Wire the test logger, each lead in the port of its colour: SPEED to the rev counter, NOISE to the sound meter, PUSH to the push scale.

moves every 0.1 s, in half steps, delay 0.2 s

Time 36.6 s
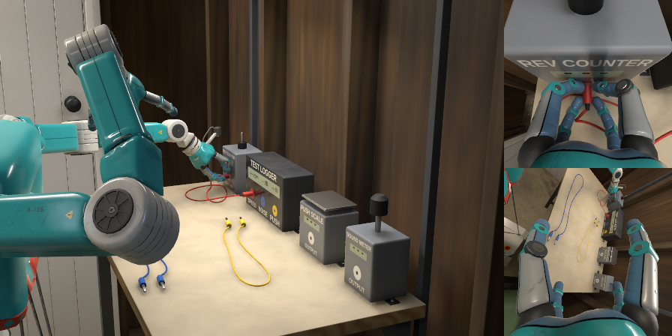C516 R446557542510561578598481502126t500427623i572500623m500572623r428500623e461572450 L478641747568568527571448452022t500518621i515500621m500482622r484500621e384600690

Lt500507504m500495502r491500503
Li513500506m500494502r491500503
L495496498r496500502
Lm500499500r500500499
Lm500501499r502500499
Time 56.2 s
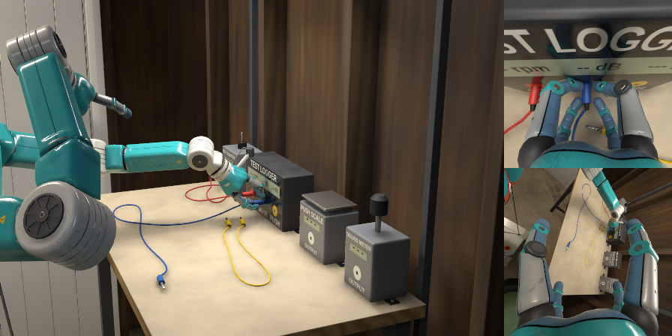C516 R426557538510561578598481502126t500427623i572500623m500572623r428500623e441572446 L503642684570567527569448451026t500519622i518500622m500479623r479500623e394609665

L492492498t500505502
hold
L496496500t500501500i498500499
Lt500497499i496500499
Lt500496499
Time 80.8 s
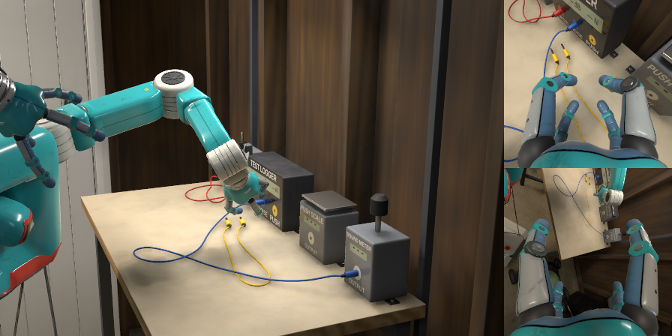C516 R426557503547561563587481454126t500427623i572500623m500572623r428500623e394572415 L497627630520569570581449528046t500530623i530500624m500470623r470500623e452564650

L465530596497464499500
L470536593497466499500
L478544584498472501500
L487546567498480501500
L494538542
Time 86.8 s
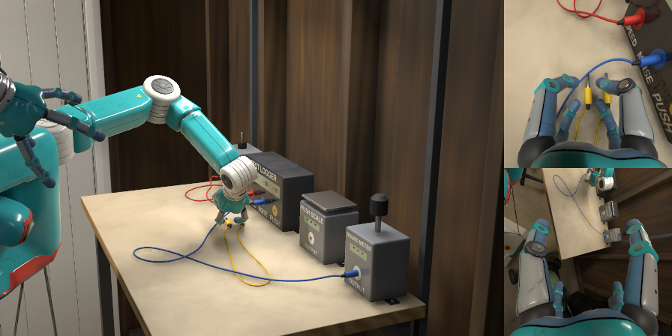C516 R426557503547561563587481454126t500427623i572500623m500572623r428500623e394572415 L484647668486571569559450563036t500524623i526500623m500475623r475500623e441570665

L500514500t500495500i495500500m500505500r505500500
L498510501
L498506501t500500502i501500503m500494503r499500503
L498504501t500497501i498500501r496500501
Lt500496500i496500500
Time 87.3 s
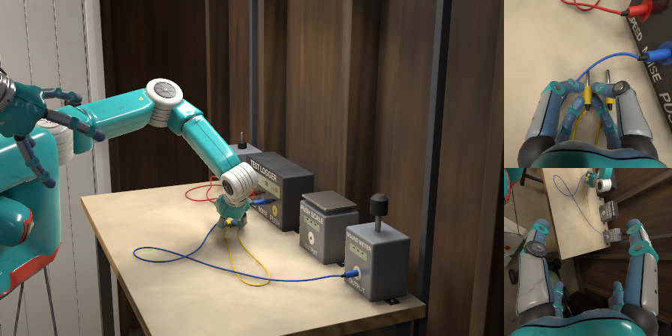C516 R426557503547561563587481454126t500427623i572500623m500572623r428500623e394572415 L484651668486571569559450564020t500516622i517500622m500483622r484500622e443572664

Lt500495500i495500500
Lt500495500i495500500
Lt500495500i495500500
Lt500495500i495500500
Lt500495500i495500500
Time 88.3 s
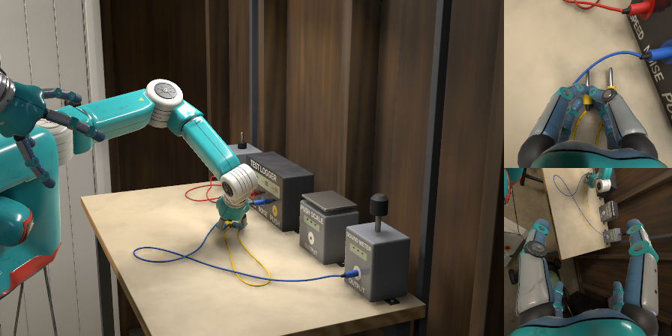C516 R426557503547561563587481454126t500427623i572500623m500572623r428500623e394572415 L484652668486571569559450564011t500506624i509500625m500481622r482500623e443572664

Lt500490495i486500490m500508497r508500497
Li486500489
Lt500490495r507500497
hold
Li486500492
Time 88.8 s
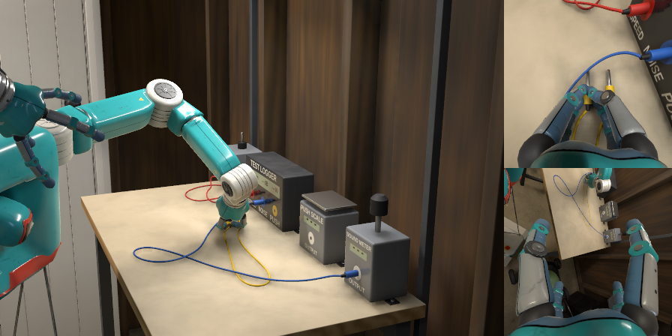C516 R425557503547561563587481454126t500427623i572500623m500572623r428500623e394572415 L484652668486571569559450563007t500504624i507500627m500483622r484500622e443572664

hold
hold
hold
hold
L500498500t500494496i488500493m500505498r504500498
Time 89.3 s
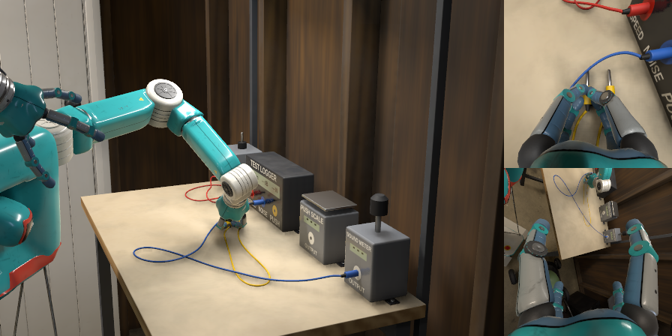C516 R426557503547561563587481454126t500427623i572500623m500572623r428500623e394572415 L484652668486571569559450563007t500503624i508500626m500483622r485500621e443572664

L500496500t500503499i497500496m500501500r500500499
L498494501t500516500i509500497m500497501r496500501
L498490501t500515499i514500498m500495501r494500502
L500488500t500514500r494500502
L499486498t500504499i506500500m500500501r499500501
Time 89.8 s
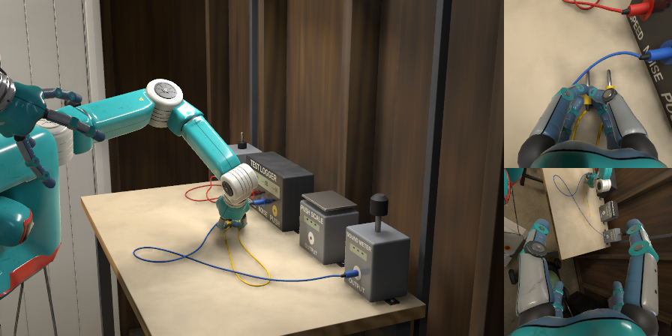C516 R426557503547561563587481454126t500427623i572500623m500572623r428500623e394572415 L484651668486571569559450564012t500507623i509500624m500482622r483500622e443572664

L498480501t500509500i509500500m500494500r493500500
L498474501t500510500i510500500m500491500r491500500
L498474501
L498476501m500495500r495500500
L498482501
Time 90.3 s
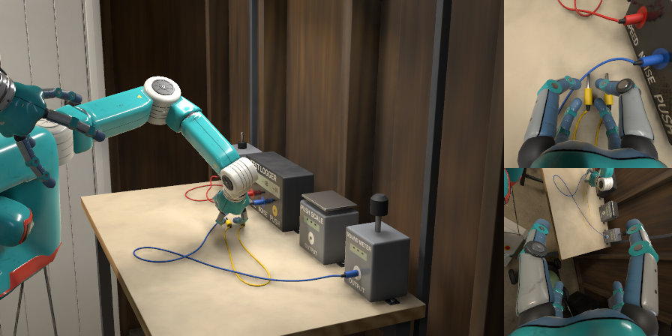C516 R426557503547561563587481454126t500427623i572500623m500572623r428500623e394572415 L484647668486571569559450564036t500525623i524500623m500476623r475500623e441570665

L498490501
hold
hold
L500504500t500496500i496500500m500504500r504500500
L500512500t500495500i495500500m500505500r505500500
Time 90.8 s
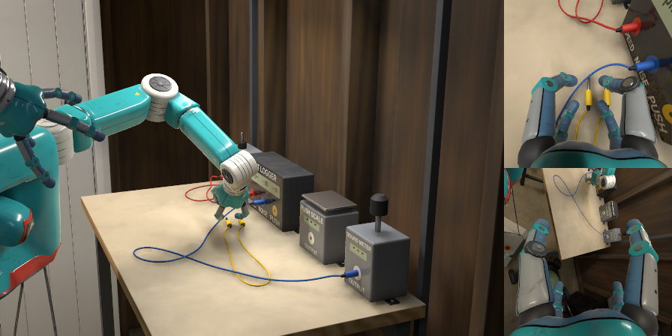C516 R426557503547561563587481454126t500427623i572500623m500572623r428500623e394572415 L484644668486571569559450564045t500530623i530500623m500471623r470500623e440569666

L500522500500502500500t500495500r505500500
L500528500t500495500i495500500m500505500r505500500
L498526501t500497499i495500499m500505499r505500499
L498520501t500489495i483500493m500517493r517500493
L498514501t500496500i495500500m500504500r505500500
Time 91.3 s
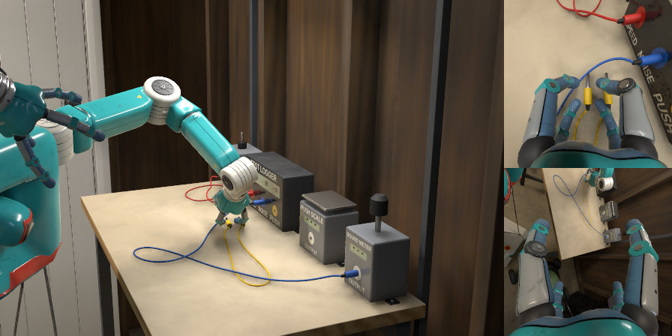C516 R426557503547561563587481454126t500427623i572500623m500572623r428500623e394572415 L484649668486571569559450563035t500524623i525500623m500476623r475500623e442571665

L498510501m500502502
L498508501t500501503i502500503m500494503r494500503
L497508502t500497501i498500501
Lt500496500i496500500
Lt500495500i496500500
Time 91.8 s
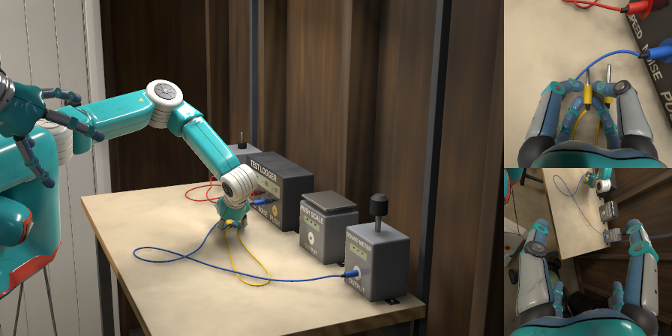C516 R425557503547561563587481454126t500427623i572500623m500572623r428500623e394572415 L484652668486571569559450563022t500518623i517500623m500483622r484500622e443573664

Lt500495500i496500500
Lt500495500i496500500
Lt500495500i496500500
Lt500495500i495500500
Lt500495500i495500500
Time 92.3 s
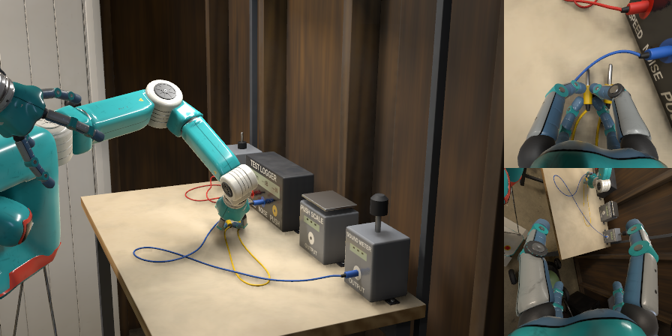C516 R425557503547561563587481454126t500427623i572500623m500572623r428500623e394572415 L484652668487571569559450563015t500511623i512500623m500483622r483500622e443573664

Lt500495500i495500500
Lt500498500i494500500
Lt500500499i493500500
Lt500498499i491500501m500498501r499500501
Lt500484490i479500485m500515492r516500492
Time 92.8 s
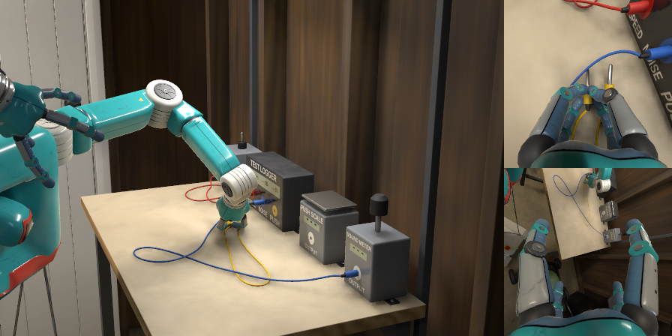C516 R425557503547561563587481454126t500427623i572500623m500572623r428500623e394572415 L484652668487571569559450563011t500507624i508500624m500482622r483500622e443573664

Lt500480488i475500479m500520489r521500489
Lt500486492i481500484m500514494r514500493
Lt500491495i484500488m500509496r510500495
Lt500490494i483500488m500510495r511500494
Lt500489494i481500487m500512495r512500494
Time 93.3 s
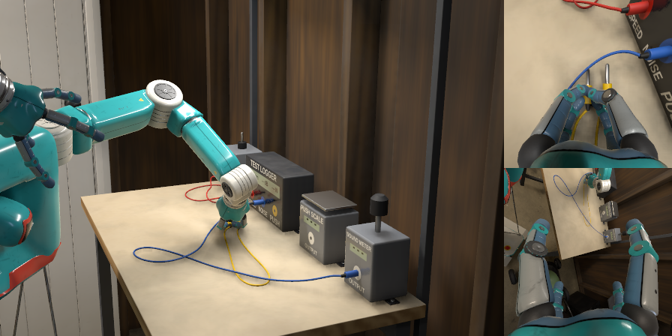C516 R425557503547561563587481454126t500427623i572500623m500572623r428500623e394572415 L484652668486571569559449563005t500503622i507500625m500485621r485500621e443573664

Lt500488493i480500486m500513494r513500493
Li479500485m500514493r515500492
Lt500487491i477500484m500515492r516500491
Lt500486491i476500483m500517491r517500490
Lt500485490i475500482m500518490r518500490
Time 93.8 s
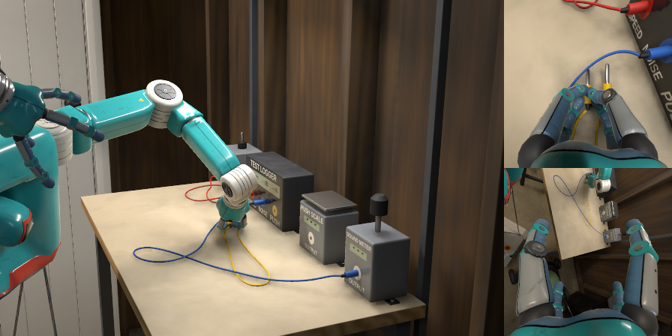C516 R425557503547561563587481454126t500427623i572500623m500572623r428500623e394572415 L484652668487571569559449563005t500503622i507500624m500485621r486500621e443573664

Li474500481r519500489
Lt500484489i473500480m500520489r520500488
L498502504t500483488i472500478m500521487r521500486
L498496501t500482488i471500477m500522487r522500486
L499494498t500482487i471500476m500523486r523500485
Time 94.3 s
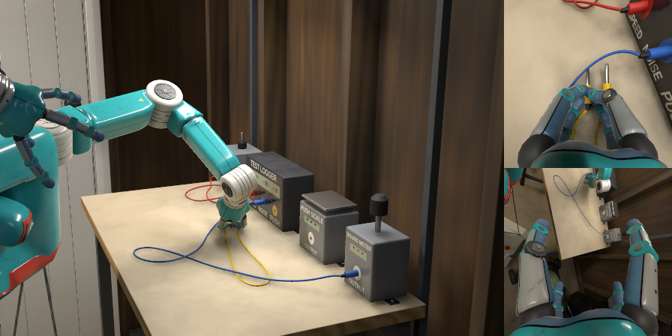C516 R425557503547561563587481454126t500427623i572500623m500572623r428500623e394572415 L484652668487571569559449563005t500503622i507500624m500485621r486500621e443573664

L499496494t500482487i470500475m500524484r524500484
L501496486t500482486i469500473m500526483r525500483e508496491
L502496483t500482486i468500472m500526482r525500482e513494486
L502496483e508498491
L501494486
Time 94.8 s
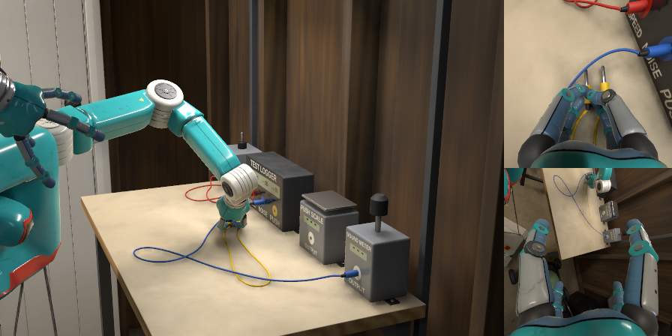C516 R426557503547561563587481454126t500427623i572500623m500572623r428500623e394572415 L484652667486571569559450563003t500501621i507500624m500484621r487500621e443573664

L500488491
L500482496
L500478500
L498476501
L498482501
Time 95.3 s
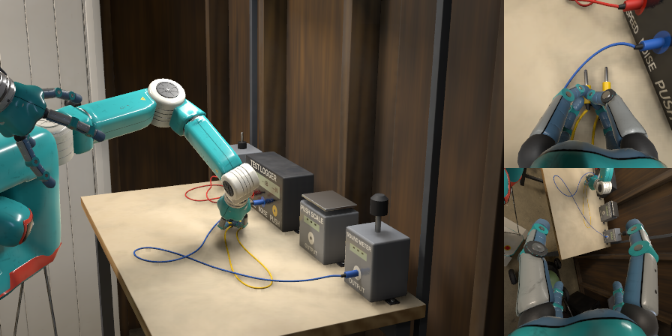C516 R426557503547561563587481454126t500427623i572500623m500572623r428500623e394572415 L485650663486571569559450563003t500501621i506500624m500484621r487500621e444572662

Lm500527482
hold
hold
L500486496500504500500
L502472492500512500500
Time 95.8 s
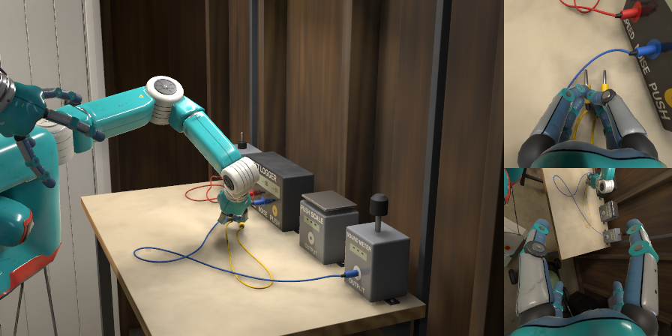C516 R426557503547561563587481454126t500427623i572500623m500572623r428500623e394572415 L485646664486571569559450563003t500500621i506500624m500484621r487500621e444570663

L504468482500520500500
L507470471503528501500
L511472462503534501500
L515476457502536499500
L516482454500538500500
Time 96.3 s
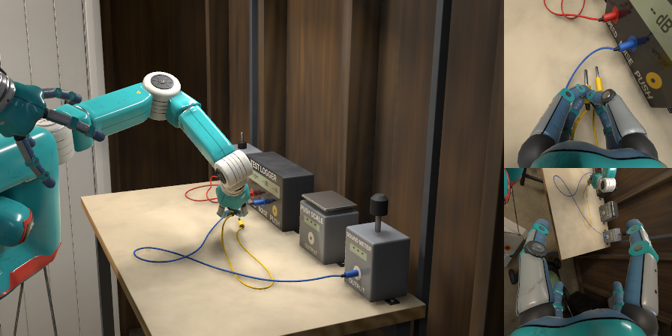C516 R426557503547561563587481454126t500427623i572500623m500572623r428500623e394572415 L487640658499570571570450551003t500500621i506500624m500484621r487500621e442568664

L516486452500538500500
L516488452502538499500
L518490451502538499500
L518492451502536499500
L518494451502536499500
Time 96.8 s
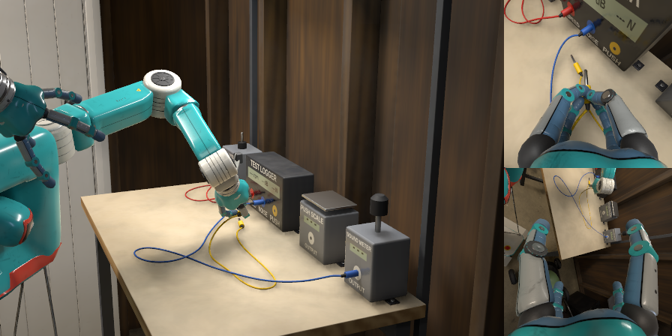C516 R426557503547561563587481454126t500427623i572500623m500572623r428500623e394572415 L492636645525569568583449522003t500500621i506500624m500484621r487500621e443566662

L520496450500538500500e509494488
L521496451500538500500e507492489
L522496450502538499500
L523500452502538499500
L526500453499538498500
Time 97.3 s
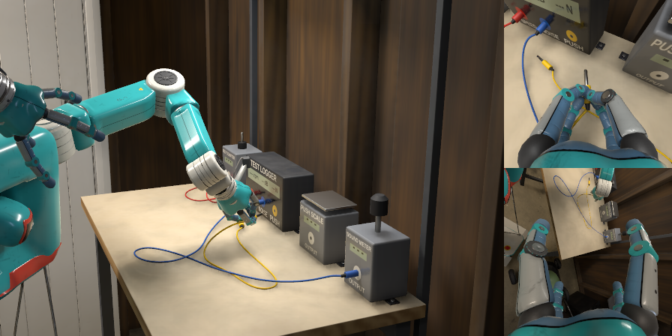C516 R426557503547561563587481454126t500427623i572500623m500572623r428500623e394572415 L499636631547569556585449491003t500500621i506500624m500484621r487500621e446565659

L526504453499538498500
L529506454501538497500
L533508456502536499500
L534510462500534500500
L536512470499530498500
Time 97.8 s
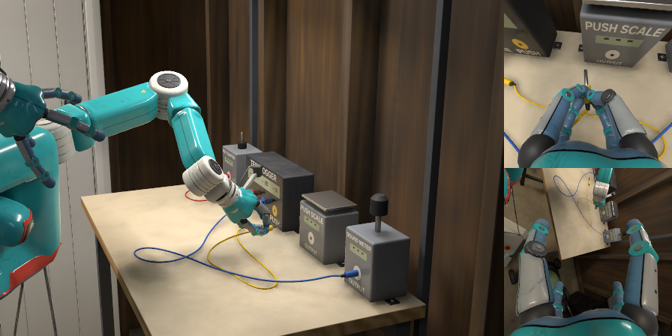C516 R426557503547561563587481454126t500427623i572500623m500572623r428500623e394572415 L508637617565567536576448461003t500500621i506500624m500484621r487500621e448566656

L532512484499520498500t500481485i467500470m500529480r527500480
L527512494t500482487i468500473m500527482r525500482e509504488
L513508499500502500500
hold
hold
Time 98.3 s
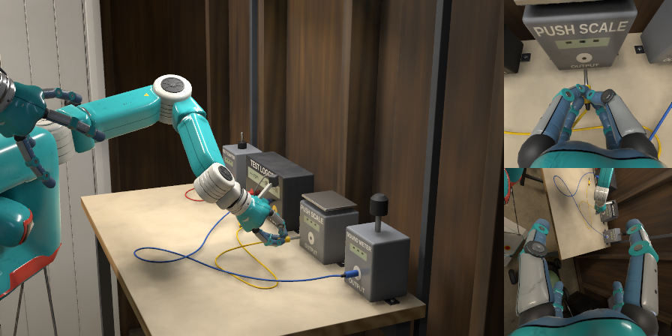C516 R426557503547561563587481454126t500427623i572500623m500572623r428500623e394572415 L517641612571567523567448447003t500500621i507500624m500484621r487500621e450568654

L498496501
hold
L505498504
L511500507499498498500
L515502510
L517502509
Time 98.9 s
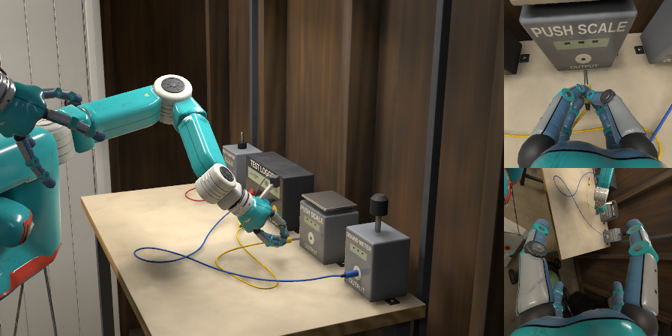C516 R426557503547561563587481454126t500427623i572500623m500572623r428500623e394572415 L517641612571567523567448447003t500500621i507500624m500484622r487500621e451568654

L514500508
L513498506500498500500
L509496504
L506496503
L506496503
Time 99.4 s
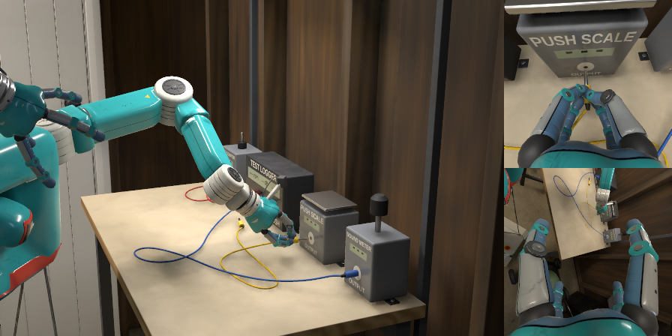C516 R426557503547561563587481454126t500427623i572500623m500572623r428500623e394572415 L522642614571567523567447448003t500500621i507500624m500484622r487500621e451569654

L506498503
hold
hold
L498496501
hold
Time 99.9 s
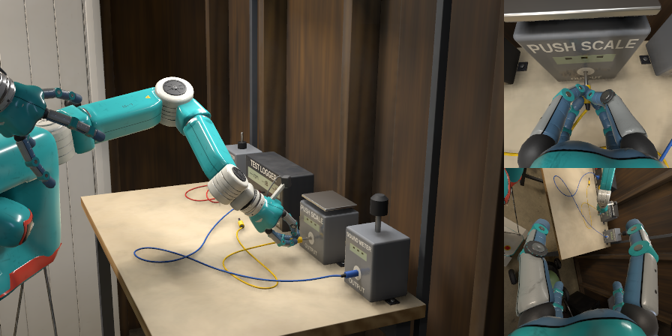C516 R426557503547561563587481454126t500427623i572500623m500572623r428500623e394572415 L524642615571567524567447448003t500500621i507500624m500484622r487500621e451569653

hold
L504496502
L507496505
L507496505
L507496505
L509496504
L512498505t500480483i465500467m500530478r528500478
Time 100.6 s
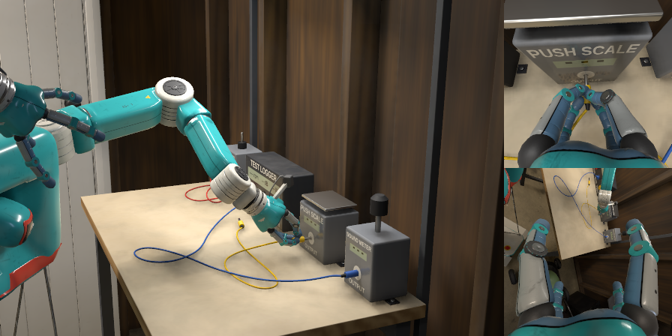C516 R426557503547561563587481454126t500427623i572500623m500572623r428500623e394572415 L525642615571567523567447448003t500500621i507500624m500484622r487500621e451570653

L514498508t500478481i462500463m500533474r531500474
L511498507t500476478i460500458m500536470r534500470
L511496507
L514496508
L517498509
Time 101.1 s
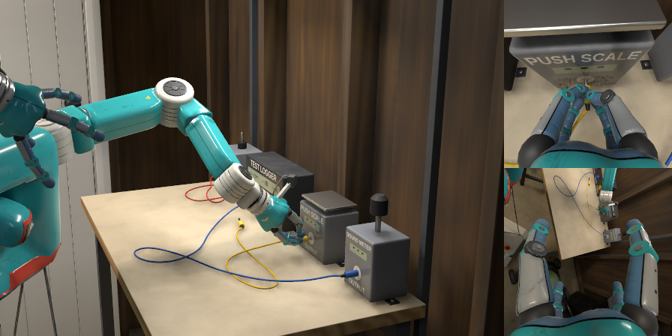C516 R425557503547561563587481454126t500427623i572500623m500572623r428500623e394572415 L527642616570567523567447448002t500500621i506500624m500484622r487500621e452570653

L520498511
L521496513
L520498511
L518498511
L518496511
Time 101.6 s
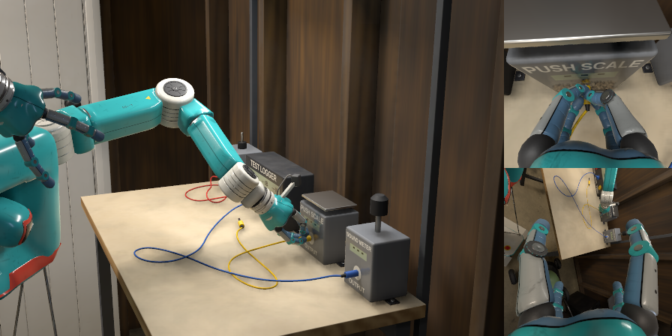C516 R425557503547561563587481454126t500427623i572500623m500572623r428500623e394572415 L530642617570567523567447448002t500499620i506500624m500484622r487500621e452570652

L520496511
L523496512
L524498514
L503502501500500500500
L501500502501500497500
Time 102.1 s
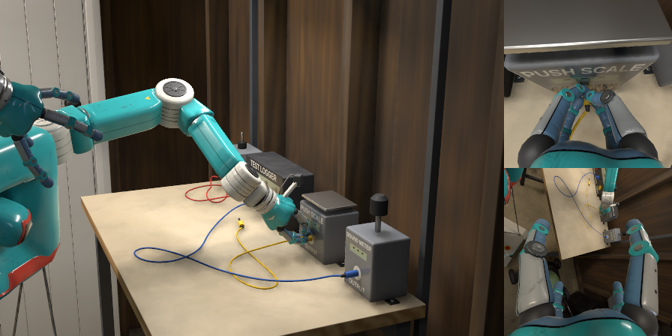C516 R425557503547561563587481454126t500427623i572500623m500572623r428500623e394572415 L530642617570568523568448448002t500499620i506500624m500483622r487500621e452570652

Lm500537469
L502498503
hold
hold
L499496503502498499500
L497496502
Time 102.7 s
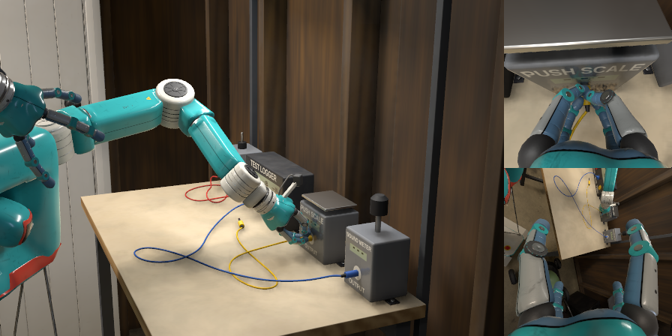C516 R425557503547561563587481454126t500427623i572500623m500572623r428500623e394572415 L530642617570567523567447448002t500499620i506500624m500483622r487500621e452570652

L497498502
Lt500479481i462500462m500534473r531500474
Lt500483486i467500470m500529479r526500480
Lt500480483i464500465m500533475r529500476
Lt500479482i463500464m500534474r530500475
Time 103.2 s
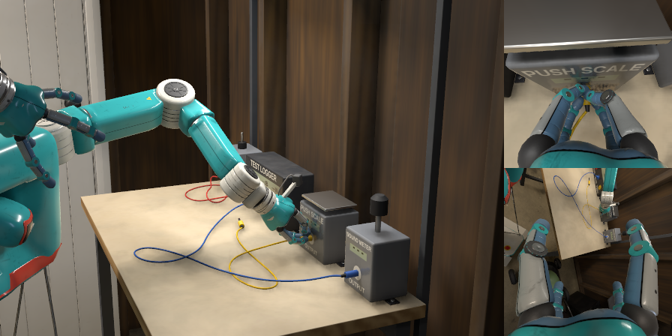C516 R426557503547561563587481454126t500427623i572500623m500572623r428500623e394572415 L530642617571567524567447448002t500499620i507500624m500483622r487500621e452570652

Lt500488489i472500475m500527482r523500483
Lt500506499i494500492m500511495r507500496
Lt500520503i512500499m500498501r494500502
Lt500520503i514500500m500495501r492500502
Lt500516504m500495502r491500502
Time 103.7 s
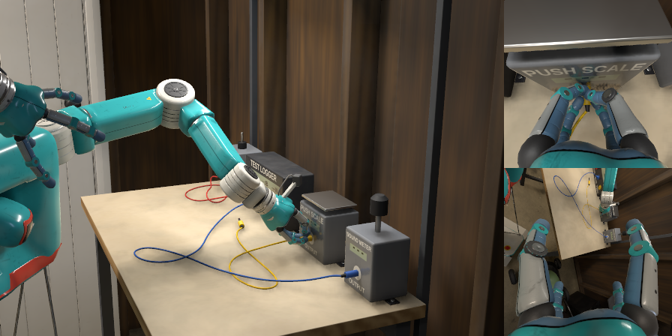C516 R426557503547561563587481454126t500427623i572500623m500572623r428500623e394572415 L530642618570567524567447448005t500502619i508500622m500484622r487500621e452571652

Li507500501m500495501r492500502
Lt500504502i506500502m500498501r497500501
Lt500504501i506500502m500500499r501500500
Lt500504501i506500502m500501500
L500496500t500504501i506500502
L498496501i507500502
